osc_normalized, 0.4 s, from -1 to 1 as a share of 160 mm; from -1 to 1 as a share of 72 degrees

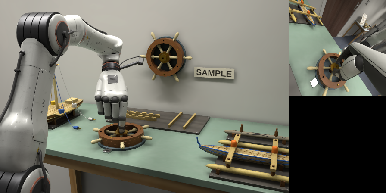R 529 -12 55, 1 -1 -100, -88 -48 0, 9, tips 21 46 176, 22 89 178, 10 64 89, -14 61 79, -31 60 72. Base. Camera -349 -477 436, 89 38 -27, 38 -92 -3

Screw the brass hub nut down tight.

[-0.004, -0.004, 0.000, 0.004, 0.001, -0.520, 1.00, 0.000, 0.000, 0.000, 0.000, 0.000, 0.000, 0.000, 0.000, 0.000, 0.000, 0.000, 0.000, 0.000, 0.000, 0.000, 0.000, 0.000, 0.000]
